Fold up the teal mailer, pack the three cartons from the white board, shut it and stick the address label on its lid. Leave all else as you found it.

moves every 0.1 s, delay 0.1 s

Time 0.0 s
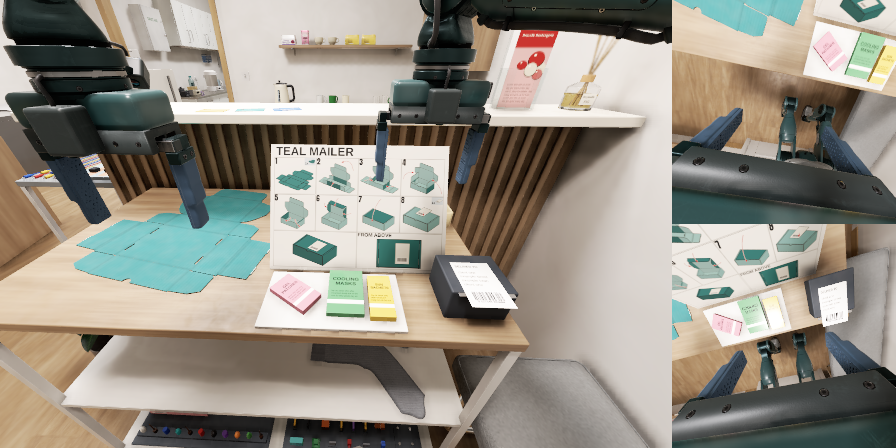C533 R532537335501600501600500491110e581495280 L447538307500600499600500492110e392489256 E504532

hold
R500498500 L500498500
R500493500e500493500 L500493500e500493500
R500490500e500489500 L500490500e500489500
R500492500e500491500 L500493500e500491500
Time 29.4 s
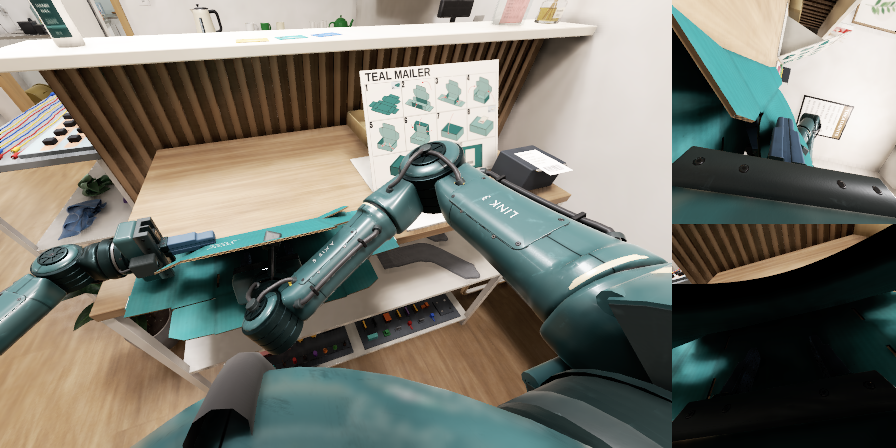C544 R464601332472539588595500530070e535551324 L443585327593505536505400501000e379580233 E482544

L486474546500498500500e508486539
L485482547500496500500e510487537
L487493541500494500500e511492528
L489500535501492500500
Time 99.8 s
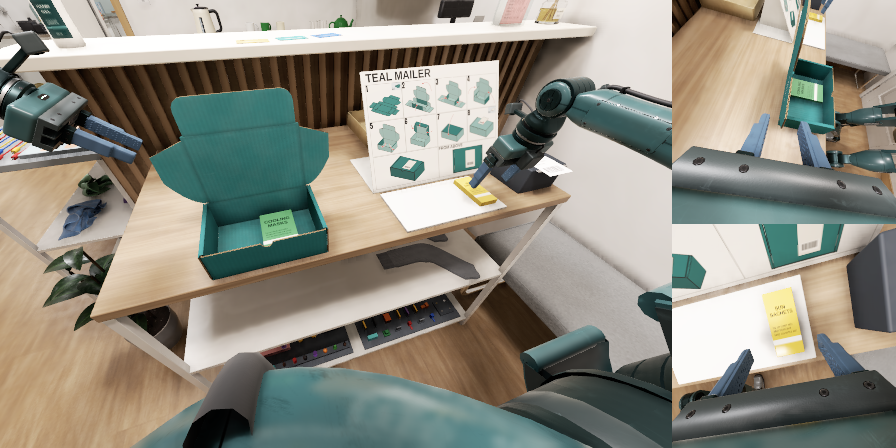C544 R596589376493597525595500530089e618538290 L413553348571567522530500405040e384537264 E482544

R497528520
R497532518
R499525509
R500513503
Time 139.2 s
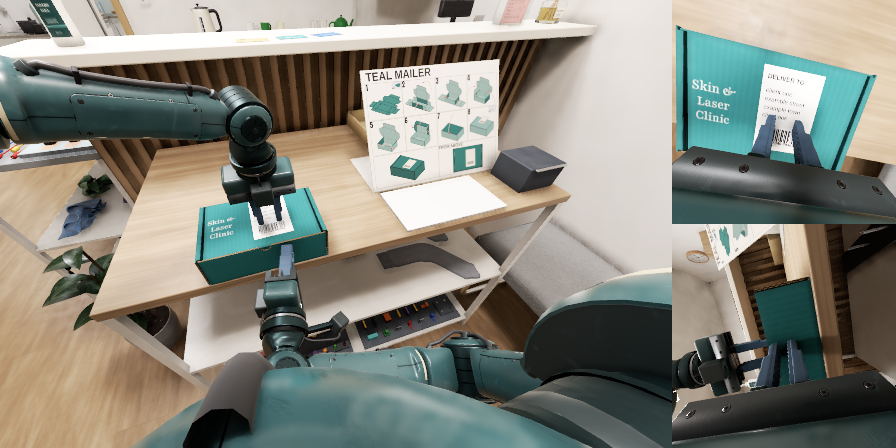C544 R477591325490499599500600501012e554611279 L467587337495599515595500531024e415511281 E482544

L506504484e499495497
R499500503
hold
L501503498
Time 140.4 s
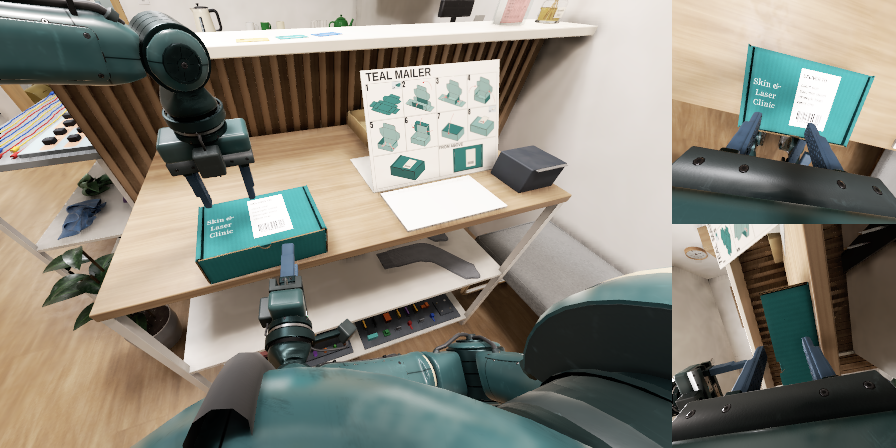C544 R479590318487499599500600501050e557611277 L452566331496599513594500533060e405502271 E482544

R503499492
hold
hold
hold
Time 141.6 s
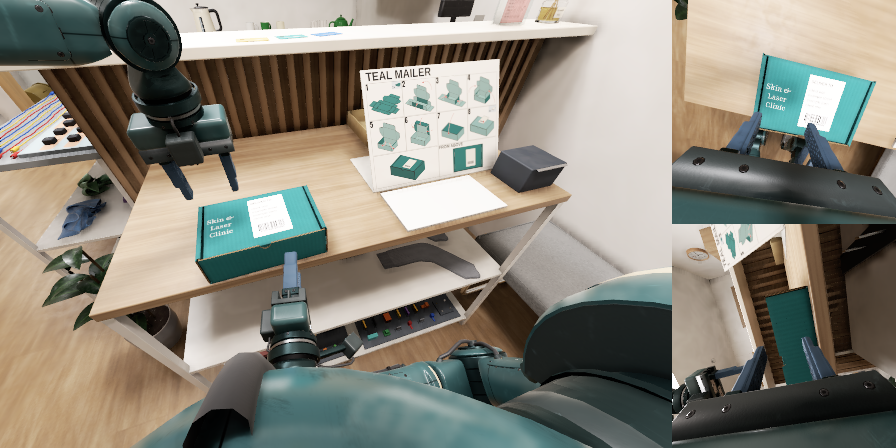C544 R480590315487499599500600501050e557612275 L449563331495599513595500533060e402501267 E482544

done
